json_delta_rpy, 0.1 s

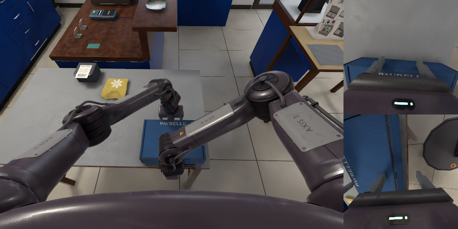R 329 -3 78, 30 0 -95, -95 1 -30, 86. L 563 2 65, 17 -1 -98, -2 -100 0, 90. Base. Head 0 57. Camera 127 0 791, 54 0 -84, 0 -100 0

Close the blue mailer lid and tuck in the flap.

{"right": {"position": {"x": -0.2, "y": 0.0, "z": -0.9}}}
